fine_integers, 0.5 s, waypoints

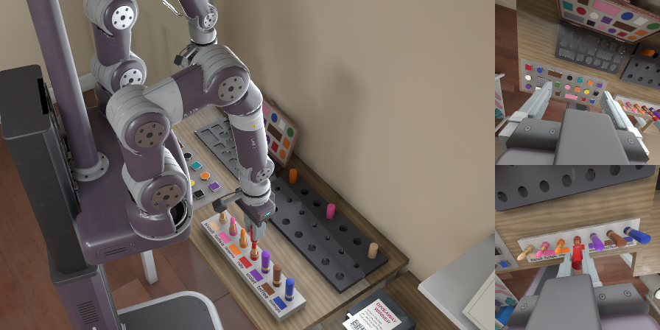R 280 -153 133, -1 0 -100, 27 -96 0, 20. L 294 275 254, 1 0 -100, 35 -94 0, 94. Base. Camera -28 -1000 1260, 23 67 -71, 94 -33 -1
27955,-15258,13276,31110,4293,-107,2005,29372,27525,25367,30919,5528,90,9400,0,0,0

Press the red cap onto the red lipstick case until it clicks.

27765,-15274,10738,31111,4285,-107,1,29373,27519,25368,30927,5530,91,9400,5,2,1
